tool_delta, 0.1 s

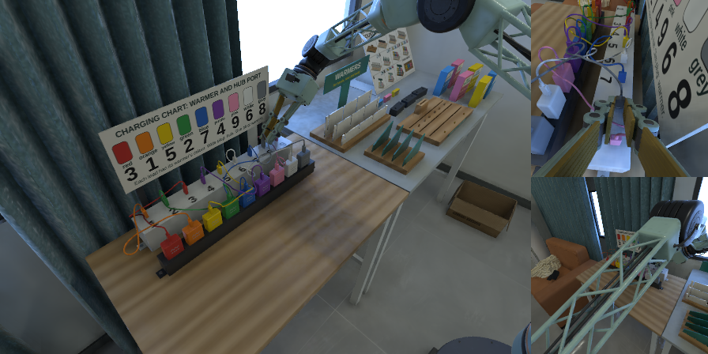R -3 621 918, -52 69 -50, -69 0 72, 16. Camera 744, -1 66 75, 100 2 0

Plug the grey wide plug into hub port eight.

R493500509500499500484
